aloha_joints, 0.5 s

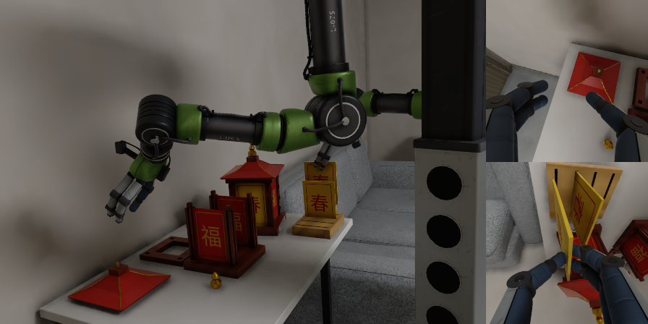R joints -7 -24 116 -27 -56 -95, 431 -184 1003, 39 31 -87, -53 85 7, 0, tips 0 -8 145, 12 8 147, -12 8 147. L joints 60 -10 111 45 -90 54, 371 522 1048, 43 39 -82, 56 -82 -10, 51, tips 0 35 146, 12 -34 146, -12 -34 147. Torso joints 841. Base. Camera -460 856 1299, 77 -61 -19, -64 -77 -8
[1.053, -0.178, 1.945, 0.793, -1.568, 0.948, 0.41, 0.000, 0.035, 0.146, 0.012, -0.034, 0.146, -0.012, -0.034, 0.147, -0.118, -0.412, 2.027, -0.475, -0.973, -1.661, 0.00, 0.000, -0.008, 0.145, 0.012, 0.008, 0.147, -0.012, 0.008, 0.147, 0.841, 0.000, 0.000, 0.000]

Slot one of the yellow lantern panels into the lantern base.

[1.053, -0.177, 1.945, 0.793, -1.568, 0.948, 0.41, 0.000, 0.035, 0.146, 0.012, -0.034, 0.147, -0.012, -0.034, 0.147, -0.397, -0.318, 2.327, -0.462, -1.199, -2.128, 0.00, 0.000, 0.006, 0.138, 0.012, -0.003, 0.142, -0.012, -0.004, 0.141, 0.841, 0.000, 0.000, 0.000]
